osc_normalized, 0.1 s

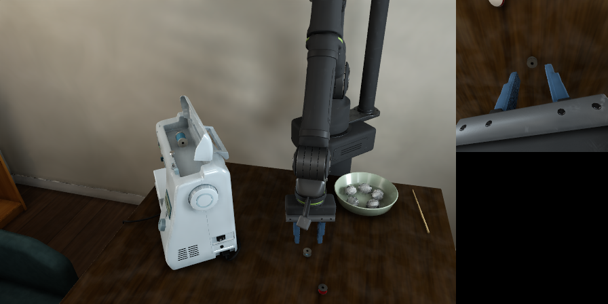R 346 346 59, 0 0 -100, 86 -51 0, 44. Camera 758 861 726, -33 -78 -53, -90 44 -8

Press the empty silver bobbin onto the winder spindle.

[0.000, 0.000, 0.000, 0.000, 0.000, 0.000, 0.20]
